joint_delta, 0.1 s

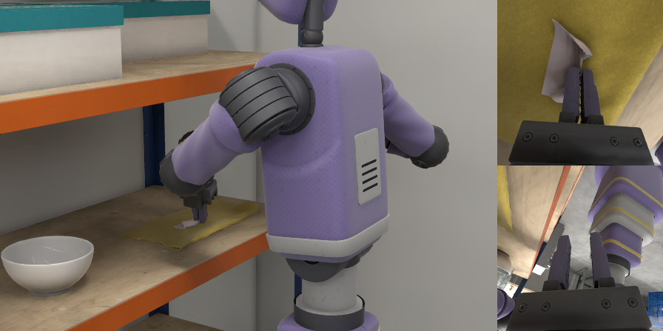R joints -33 45 39 143 78 -95 77, 198 -239 885, 15 35 -92, -80 -51 -32, 20. L joints 57 -10 -67 63 -139 71 -16, 384 -160 821, 20 -35 -92, -97 -21 -13, 2. Torso joints 341. Camera -551 1138 1289, 52 -83 -22, -85 -53 0

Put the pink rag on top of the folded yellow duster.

L502501501503501504501516
